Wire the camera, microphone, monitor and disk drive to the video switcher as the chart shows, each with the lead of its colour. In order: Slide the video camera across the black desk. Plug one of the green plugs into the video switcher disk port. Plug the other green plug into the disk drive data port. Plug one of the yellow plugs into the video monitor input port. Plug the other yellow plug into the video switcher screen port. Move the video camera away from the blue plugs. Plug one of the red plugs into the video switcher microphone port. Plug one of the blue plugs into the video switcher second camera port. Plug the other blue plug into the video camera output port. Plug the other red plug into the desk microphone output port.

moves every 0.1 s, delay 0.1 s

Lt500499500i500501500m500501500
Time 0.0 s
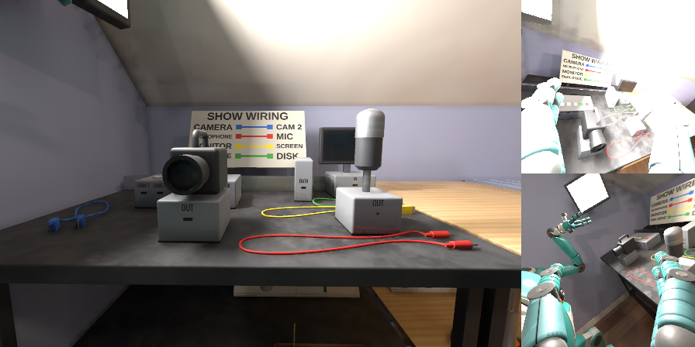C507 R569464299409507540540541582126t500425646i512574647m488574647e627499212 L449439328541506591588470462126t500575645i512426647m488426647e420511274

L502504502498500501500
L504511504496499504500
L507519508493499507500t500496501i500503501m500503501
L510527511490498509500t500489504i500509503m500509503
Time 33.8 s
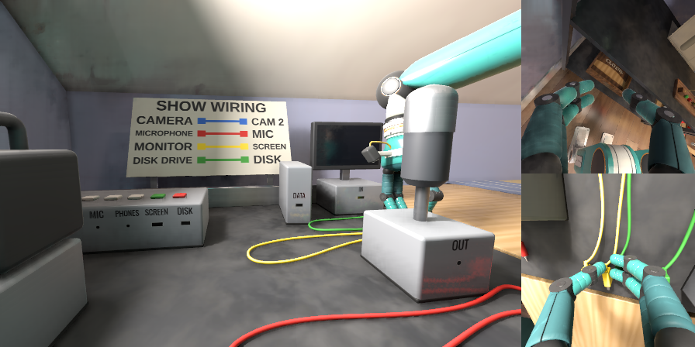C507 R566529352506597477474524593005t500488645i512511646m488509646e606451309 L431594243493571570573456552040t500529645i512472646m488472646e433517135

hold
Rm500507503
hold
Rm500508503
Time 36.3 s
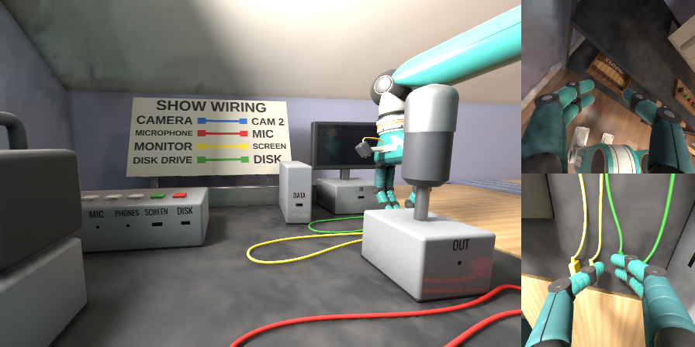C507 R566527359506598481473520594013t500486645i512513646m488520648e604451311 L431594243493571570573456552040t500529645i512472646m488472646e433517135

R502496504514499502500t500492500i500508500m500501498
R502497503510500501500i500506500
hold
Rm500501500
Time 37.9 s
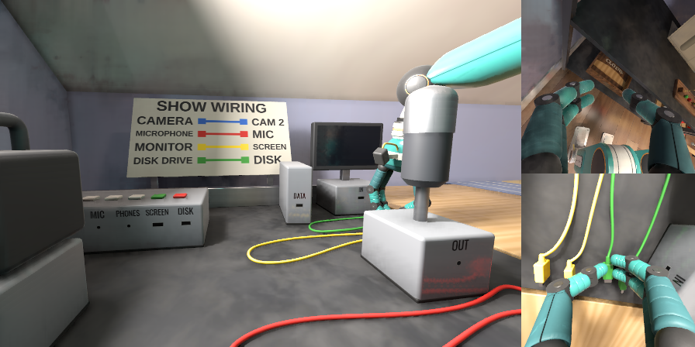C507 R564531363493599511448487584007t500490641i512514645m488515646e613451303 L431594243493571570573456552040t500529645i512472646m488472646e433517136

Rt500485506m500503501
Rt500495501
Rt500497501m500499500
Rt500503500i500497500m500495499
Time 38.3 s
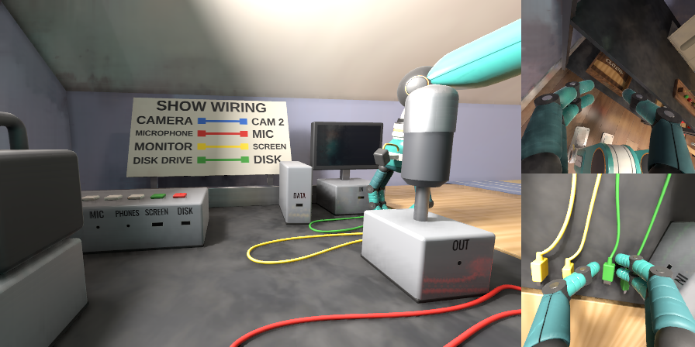C507 R564532363493599511448487585022t500479646i512518647m488519647e613451302 L431594243493571570573456552040t500529645i512472646m488472646e433517135

R502501500501500501500t500508498i500494499m500494498
R503500500t500517493i500488495m500487495
R501501501495500497500t500520491i500485494m500486494
R499501502489500493500t500497501i500503501m500501501
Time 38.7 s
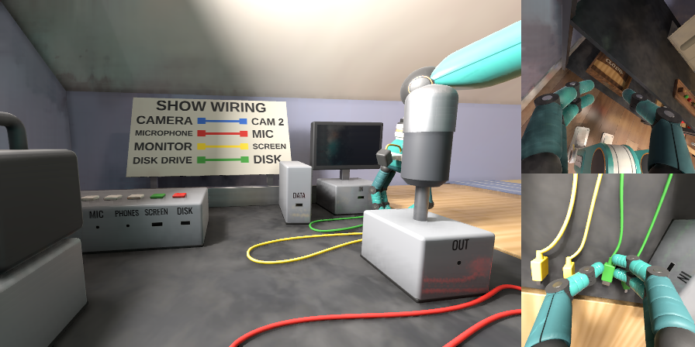C507 R565532363493599511448487585009t500487644i512512645m488514645e614451302 L431594243493571570573456552040t500529645i512472646m488472646e433517135

R498501502491500494500t500495503i500506503m500502502
Rt500494503i500507504
Ri500506503
Rt500504500i500497500m500495500
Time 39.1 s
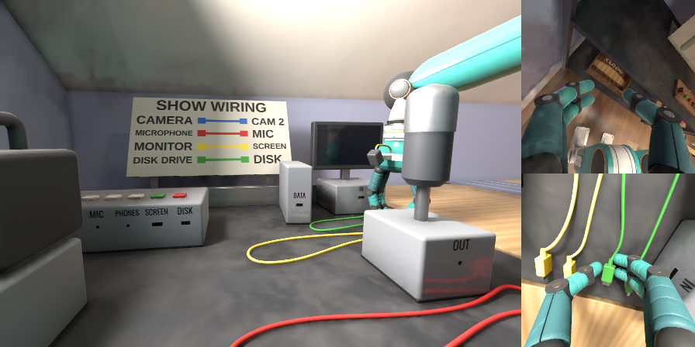C507 R565532363500600501447499585017t500483646i512516647m488517647e609452307 L431594243493571570573456552040t500529645i512472646m488472646e433517135

Rt500506499i500493499m500493499
Rt500507499i500492499m500493499
Rt500501499i500493499m500499499
R500499500t500507497i500494497m500493497
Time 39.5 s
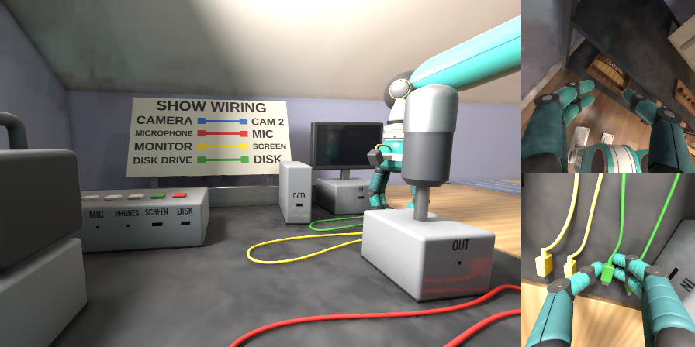C507 R565532363500600501448499585012t500485646i512513648m488514648e609452307 L431594243493571570573456552040t500529645i512472646m488472646e433517135

R500495500t500520491i500484493m500483493
R500490500t500531483i500476488m500475488
R500484500t500533480i500474486m500472486
R500479500
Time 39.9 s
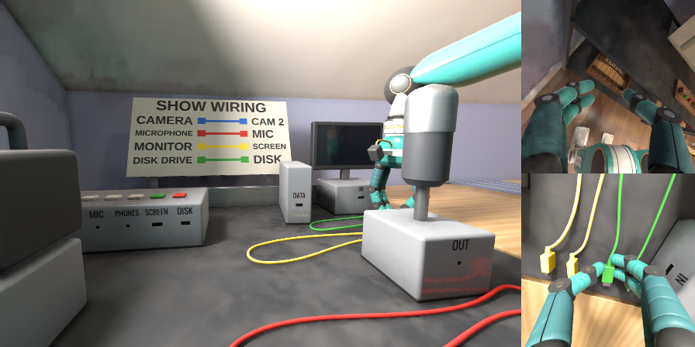C507 R565529363500600501448499585008t500488645i512511647m488514647e609452307 L431594243493571570573456552040t500529645i512472646m488472646e433517135

R500479500
R500483500t500530482
R500490500t500528483
hold
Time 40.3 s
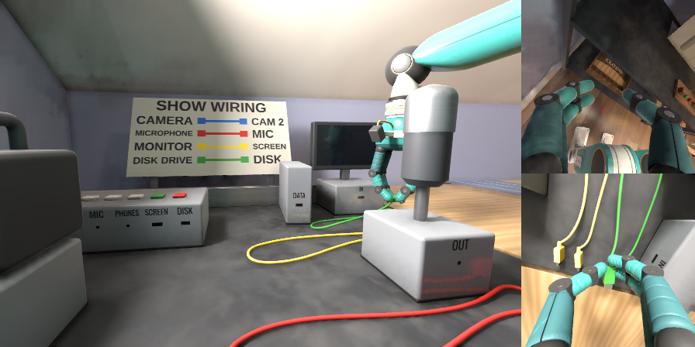C507 R565521363500600501447499585004t500490643i512508645m488515648e610450305 L431594243493571570573456552040t500529645i512472646m488472646e433517135

R500500500
hold
R500501500500500501500
R501505497501499504500
R502510495502497508500
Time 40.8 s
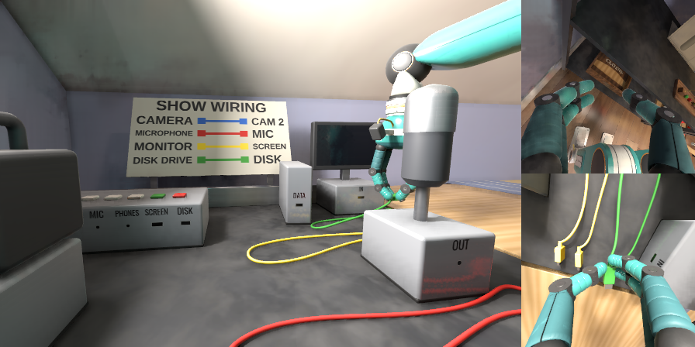C507 R565521363499600501447498585004t500490643i512508645m488515648e610450305 L431594243493571570573456552040t500529645i512472646m488472646e433517135

R503515493503494511500
R504516493503494512500
R503515494503495510500
R502513496502497506500
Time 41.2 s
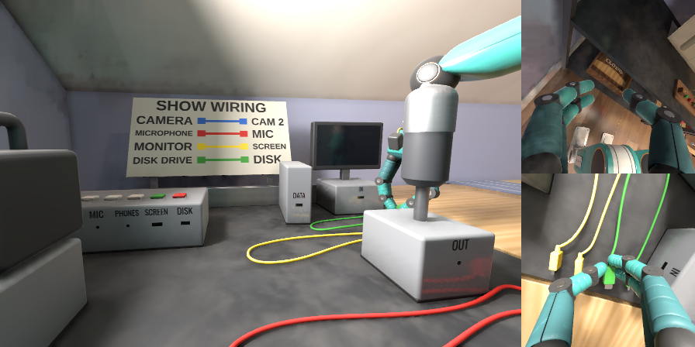C507 R566527360483598504443487581004t500490643i512508645m488515648e615450300 L431594243493571570573456552040t500529645i512472646m488472646e433517135

R501510498
R500507500i500479489
Rt500519489i500486492m500478489
Rt500502498i500501498m500493495
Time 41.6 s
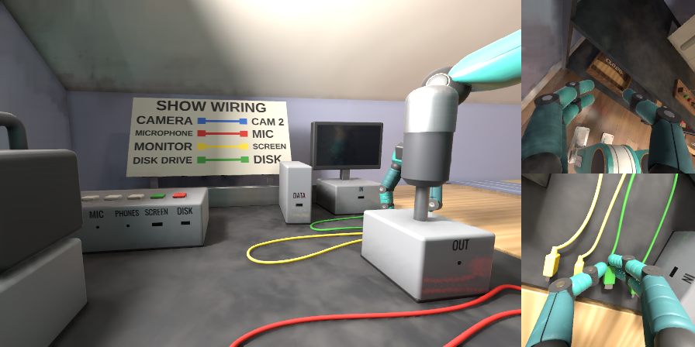C507 R566531360479598505442484580004t500490643i512508646m488515648e617450298 L431594243493571570573456552040t500529645i512472646m488472646e433517135

Rt500489502i500512501m500504498
Rt500487502i500513501m500506498
Rt500488502i500514502
Rt500494501i500506501m500504500
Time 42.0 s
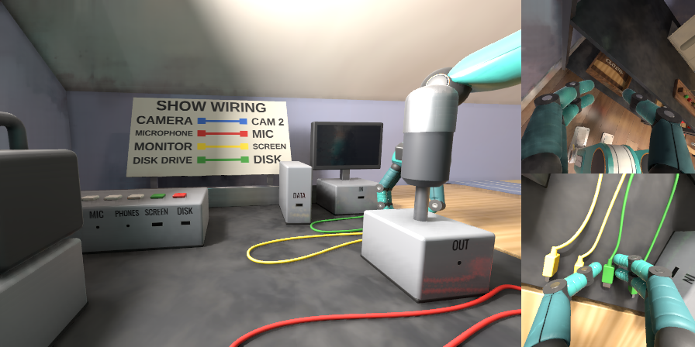C507 R566531360479598505442484580021t500480645i512518646m488519646e617450298 L431594243493571570573456552040t500529645i512472646m488472646e433517135

Rm500501501
R500501500499501499500i500499500
R501501503496509489500
R502500507493517481500e479501525
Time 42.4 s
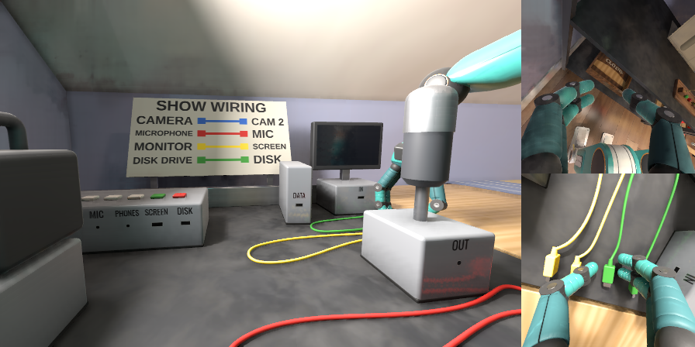C507 R566531360482598504443486581028t500477645i512522646m488521647e616451298 L431594243493571570573456552040t500529645i512472646m488472646e433517135

R501499507496514485500t500501500e482499520
R501499503
R502500499500501498500
Rt500501500
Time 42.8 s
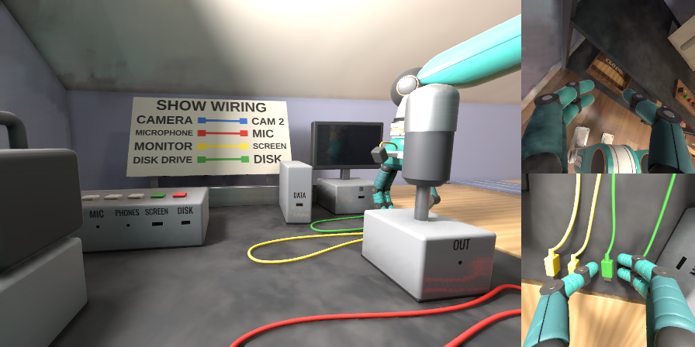C507 R567531362499600500455499589027t500477645i512521646m488521647e611451305 L431594243493571570573456552040t500529645i512472646m488472646e433517135

hold
hold
hold
R501502500501500501500t500502499i500499499m500498499
R501503501502501502500t500509497i500493498m500492498
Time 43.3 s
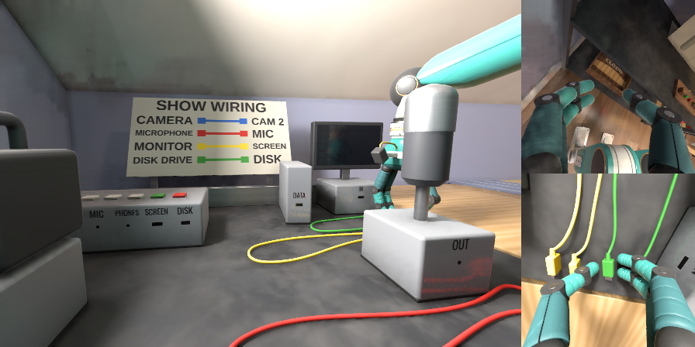C507 R567531362500600500455500589026t500478645i512521646m488521647e610451305 L431594243493571570573456552040t500529645i512472646m488472646e433517135

Rt500505500i500496500m500495500
R501501500
Rt500499501i500501501m500499500
Rt500510495i500492497m500491496
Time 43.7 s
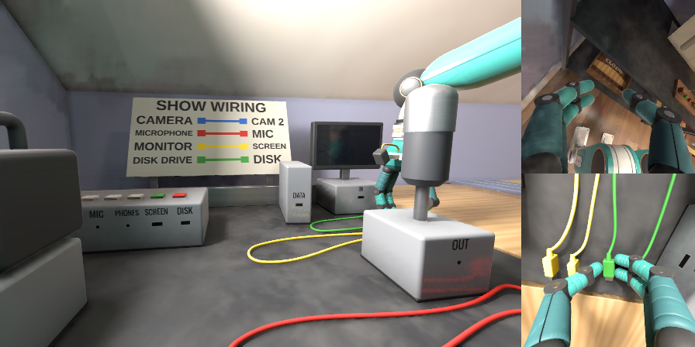C507 R567532362498600502456498590016t500483645i512517646m488516646e611451304 L431594243493571570573456552040t500529645i512472646m488472646e433517135

Rt500522490i500483494m500482493
Rt500524488i500480492m500480492
Rt500526486i500478491m500477490
R499499500t500526485i500479490m500476489
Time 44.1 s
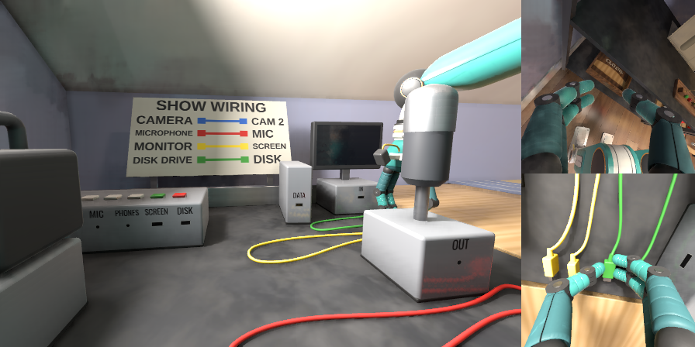C507 R568532362498600502456498590008t500488643i512513645m488514646e611451304 L431594243493571570573456552040t500529645i512472646m488472646e433517135

R499495500i500479490
R500490500
R500483500t500527484
R500479500
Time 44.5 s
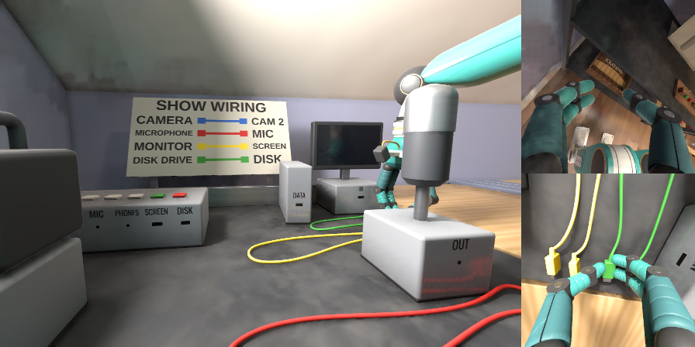C507 R567530362499600502456498590008t500488643i512513645m488514646e612450304 L431594243493571570573456552040t500529645i512472646m488472646e433517135

R500480500
R501482500
R500489500
R500497500
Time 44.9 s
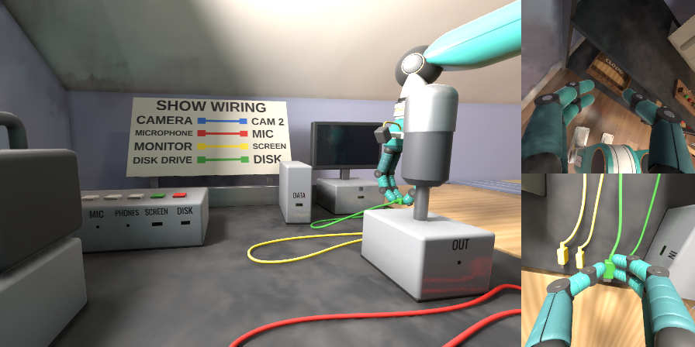C507 R567521362498600502456497590008t500488643i512513645m488514646e612449302 L431594243493571570573456552040t500529645i512472646m488472646e433517135

hold
hold
R488498495505497498500
R475496490510494496500
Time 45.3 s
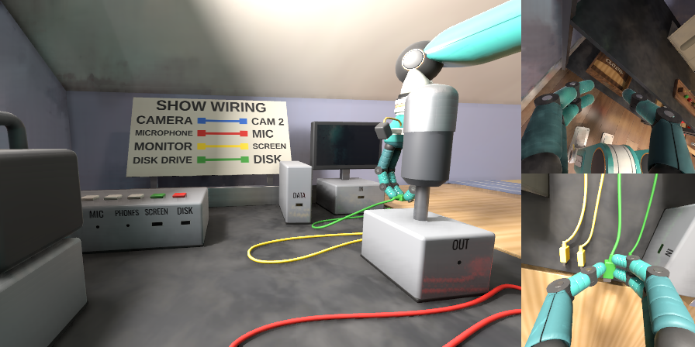C507 R567521362499600503455497589008t500488643i512513645m488514646e612449302 L431594243493571570573456552040t500529645i512472646m488472646e433517135

R459494484517490494500
R448494480520488492500
R442494477520487492500e481496519
R441495477518485494500
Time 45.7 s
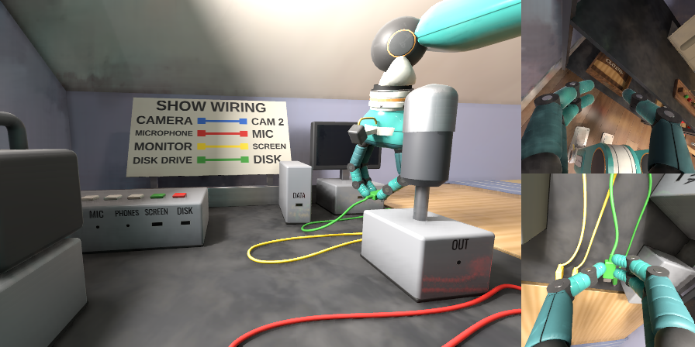C507 R549518355506596528441481578008t500489643i512513645m488514646e611448304 L431594243493571570573456552040t500529645i512472646m488472646e433517135

R441496477513482496500
R443499476507480497500
R443501476503477497500e460500526
R443503475499474498500e461499522
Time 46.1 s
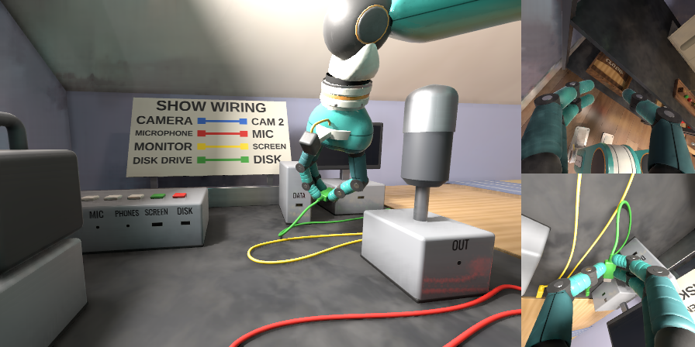C507 R524517345501589545421473555008t500489643i512513645m488514646e598448315 L431594243493571570573456552040t500529645i512472646m488472646e433517135

R446503473496472499500e465500517
R449504472494470499500e469501514
R453504473492470499500e471499511
R455505475489471498500e469500510
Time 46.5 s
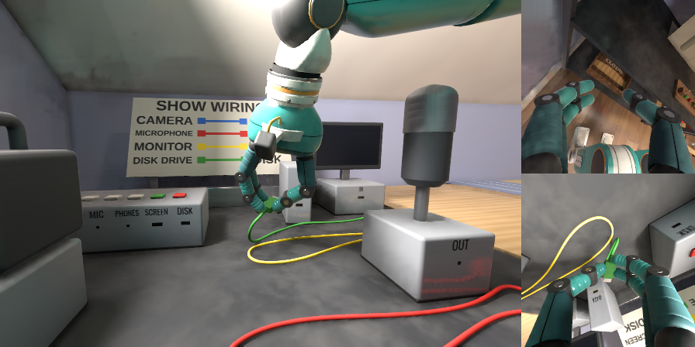C507 R501519334486592537404478519008t500489643i512513645m488514646e582448323 L431594243493571570573456552040t500529645i512472646m488472646e433518135

R457505478486472495500e465505511
R459505482486473493500e461508511
R463506487487476493500e458506508
R467507490489480493500e459507506
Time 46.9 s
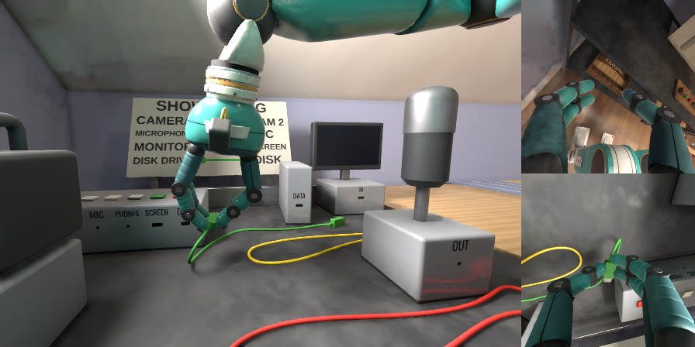C507 R483521324484598512402486483008t500489643i512513645m488514646e567449328 L431594243493571570573456552040t500529645i512472646m488472646e433518135

R476505493492486494500
R486502496496491496500
R494502499
R499500500
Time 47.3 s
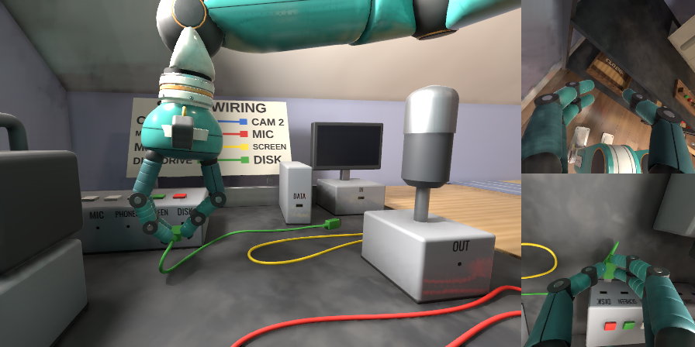C507 R474523321491600499406491466007t500489643i512513645m488515646e553452330 L431594243493571570573456552040t500529645i512472646m488472646e433518135

hold
hold
R501501505499498501500
R502503511498496502500
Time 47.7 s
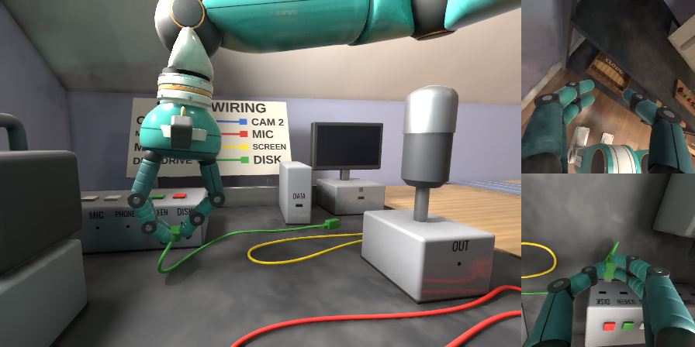C507 R474523322490600499406491466007t500489643i512513645m488515646e552452330 L431594243493571570573456552040t500529645i512472646m488472646e433518135

R503504514498495502500
R502503513498495502500
R500502511
R499501510
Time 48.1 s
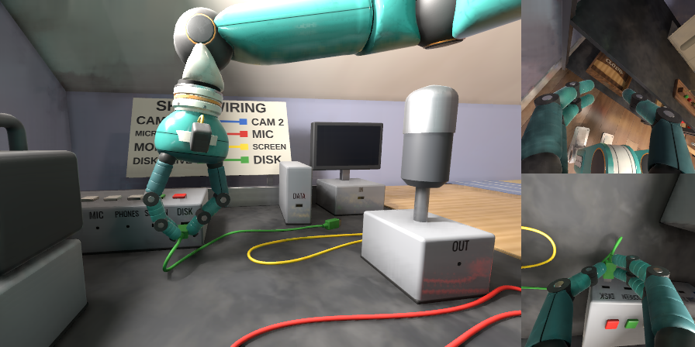C507 R475524327488599495409487460007t500489643i512513645m488515646e555454330 L431594243493571570573456552040t500529645i512472646m488472646e433518135

R498500514500499500500
R497500519
R498500515
R499500510501501500500
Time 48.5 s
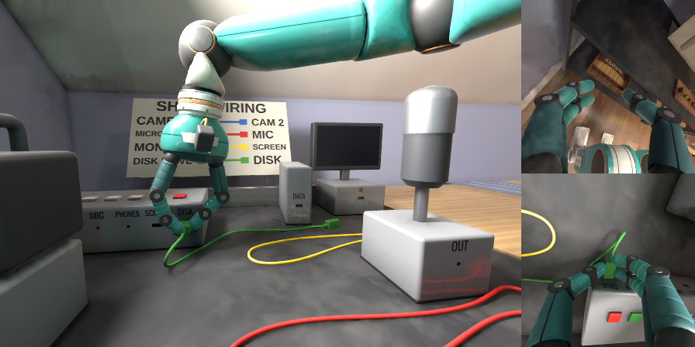C507 R474524332488599494410486459007t500489643i512513645m488515647e554456331 L431594243493571570573456552040t500529645i512472646m488472646e433518136

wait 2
R500499503
R500498502
R500498501
hold
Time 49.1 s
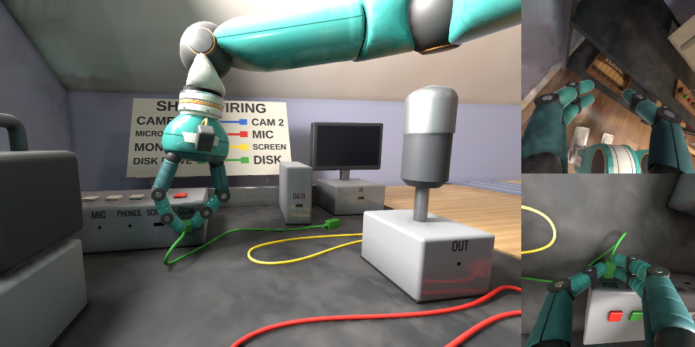C507 R474524333488599494410487459007t500489643i512513645m488515647e554456330 L431594243493571570573456552040t500529645i512472646m488472646e433518135

hold
Rt500521489i500482492m500478490
Rt500515493i500487495m500483493
Rt500513494i500488496m500484494
Rt500505498i500495498m500492496
Rt500495501i500503500m500501499
Rt500491502i500506501m500504500
Rt500491502i500506501m500504500
